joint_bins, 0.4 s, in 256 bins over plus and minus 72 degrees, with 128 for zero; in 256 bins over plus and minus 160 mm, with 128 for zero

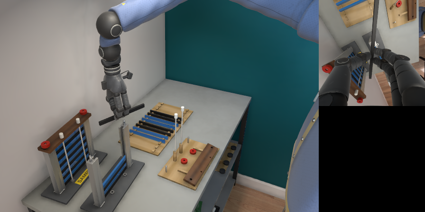R joints 106 25 -116 93 -71 14 0, 821 -115 304, -2 1 -100, -92 40 2, 3, tips 0 -13 176, 15 13 177, -15 13 177. Torso joints 866. Base. Camera 217 637 907, 41 -75 -52, -88 -47 -2

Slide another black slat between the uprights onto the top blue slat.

129 115 130 128 130 129 103 0 128 128 128 128 128 128 128 128 128 128 128 128 128
